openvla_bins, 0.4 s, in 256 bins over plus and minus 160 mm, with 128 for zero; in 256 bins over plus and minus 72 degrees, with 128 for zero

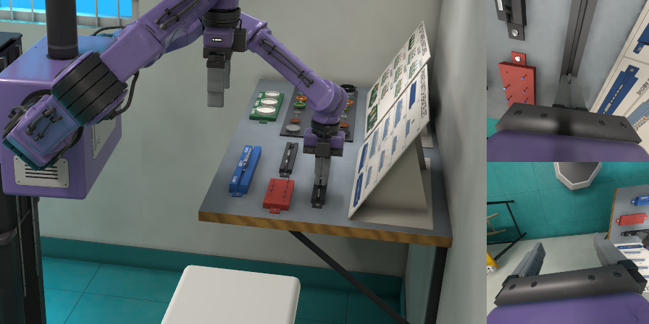R -44 -130 1469, -4 91 40, 8 -40 91, 94. L 191 41 1993, -3 91 40, 99 9 -13, 4. Base. Camera 868, 3 -91 -40

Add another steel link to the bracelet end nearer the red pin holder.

128 128 128 128 128 128 255 124 109 120 128 128 128 1 128 128 128
